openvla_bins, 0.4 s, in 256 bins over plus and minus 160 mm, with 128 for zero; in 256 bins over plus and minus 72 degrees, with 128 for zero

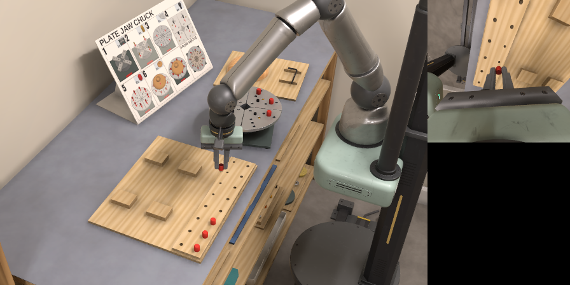R 21 60 1644, -1 76 65, -100 -1 1, 13. Base. Camera 1205, 0 -76 -65

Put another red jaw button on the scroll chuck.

130 67 171 128 128 128 0 128 128 128
